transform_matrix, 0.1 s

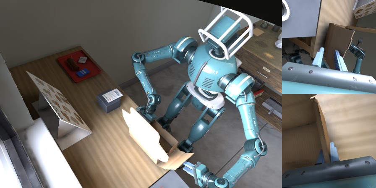R 511 -52 872, 40 4 -92, 2 -100 -3, 9. L 513 304 949, 1 -85 -52, 2 -52 85, 31. Base. Camera 1053 438 1957, -48 -47 -74, -77 62 11
right matrix: 0.917 0.023 0.397 0.511 0.009 -0.999 0.038 -0.052 0.398 -0.032 -0.917 0.872; gripper: 0.009
left matrix: 1.000 0.016 0.015 0.513 0.021 -0.520 -0.854 0.304 -0.006 0.854 -0.520 0.949; gripper: 0.031
base: 0.000 0.000 0.000

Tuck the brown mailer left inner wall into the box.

right matrix: 0.916 0.023 0.401 0.512 0.024 -1.000 0.002 -0.052 0.401 0.008 -0.916 0.864; gripper: 0.000
left matrix: 1.000 0.018 0.014 0.513 0.021 -0.471 -0.882 0.264 -0.009 0.882 -0.471 0.961; gripper: 0.042
